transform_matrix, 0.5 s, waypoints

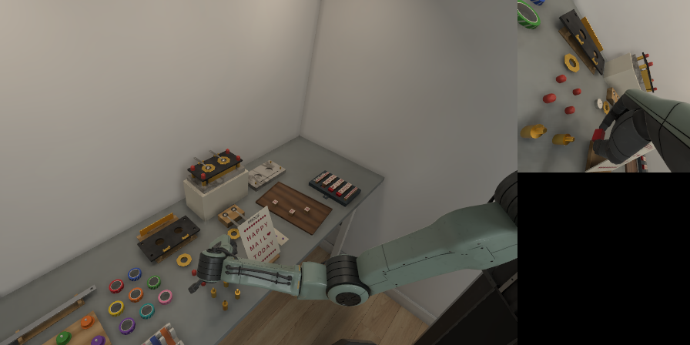R 655 -206 79, -44 -23 -86, 45 -89 1, 8, tips 19 36 148, 21 73 150, 8 53 82, -14 49 73. Base. Camera 572 367 931, 1 -79 -62, -100 -6 5
matrix: 0.776 0.448 -0.444 0.655 0.381 -0.894 -0.235 -0.206 -0.502 0.013 -0.865 0.079; gripper: 0.008; thumb: 0.019 0.036 0.148; index: 0.021 0.073 0.150; middle: 0.008 0.053 0.082; ring: -0.014 0.049 0.073
base: 0.000 0.000 0.000

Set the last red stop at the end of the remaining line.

matrix: 0.771 0.519 -0.370 0.701 0.433 -0.852 -0.293 -0.286 -0.468 0.065 -0.881 0.156; gripper: 0.000; thumb: 0.021 0.050 0.145; index: 0.023 0.060 0.146; middle: 0.008 0.054 0.076; ring: -0.014 0.051 0.068
